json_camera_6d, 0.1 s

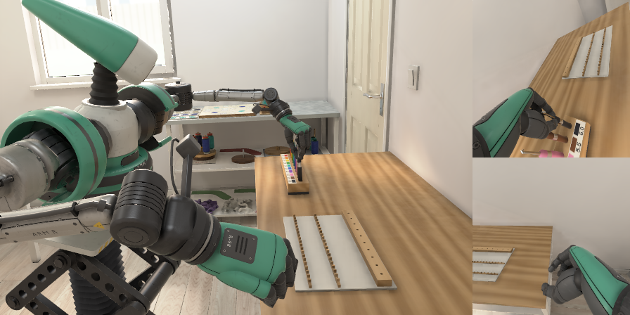R 43 159 565, 20 59 78, 96 3 -27, 13, tips 15 27 124, 15 67 126, 6 44 74, -10 41 66, -21 39 60. L 207 -7 1392, 12 97 21, -68 -7 73, 0, tips 14 -41 124, 16 -59 126, 7 -44 69, -10 -42 61, -22 -40 55. Base. Camera 522, -5 -96 -28
{"right": {"position": [0.043, 0.159, 0.565], "rotation": [0.183, -0.804, 0.566, 0.963, 0.029, -0.270], "gripper": 0.013, "thumb": [0.015, 0.027, 0.124], "index": [0.015, 0.067, 0.126], "middle": [0.006, 0.044, 0.074], "ring": [-0.010, 0.041, 0.066], "little": [-0.021, 0.039, 0.060]}, "left": {"position": [0.207, -0.007, 1.392], "rotation": [-0.719, 0.233, -0.655, -0.684, -0.069, 0.726], "gripper": 0.000, "thumb": [0.014, -0.041, 0.124], "index": [0.016, -0.059, 0.126], "middle": [0.007, -0.044, 0.069], "ring": [-0.010, -0.042, 0.061], "little": [-0.022, -0.040, 0.055]}, "base": [0.000, 0.000, 0.000]}

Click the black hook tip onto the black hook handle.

{"right": {"position": [0.045, 0.158, 0.566], "rotation": [0.184, -0.803, 0.567, 0.963, 0.030, -0.269], "gripper": 0.013, "thumb": [0.015, 0.027, 0.124], "index": [0.015, 0.066, 0.125], "middle": [0.006, 0.044, 0.074], "ring": [-0.010, 0.041, 0.066], "little": [-0.021, 0.039, 0.060]}, "left": {"position": [0.208, 0.004, 1.398], "rotation": [-0.726, 0.208, -0.656, -0.681, -0.081, 0.728], "gripper": 0.000, "thumb": [0.015, -0.046, 0.122], "index": [0.017, -0.051, 0.123], "middle": [0.006, -0.044, 0.069], "ring": [-0.010, -0.042, 0.061], "little": [-0.021, -0.040, 0.055]}, "base": [0.000, 0.000, 0.000]}
